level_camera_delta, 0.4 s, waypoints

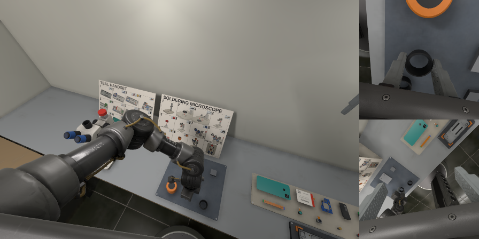R 447 257 211, 0 100 0, 55 0 -84, 110. L 47 776 216, 1 100 3, 40 -3 92, 40. Base. Head 7 48. Camera 1628, 0 75 66, 100 0 0

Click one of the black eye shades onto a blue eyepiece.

R499500500 L397394542516499494461 B500500500
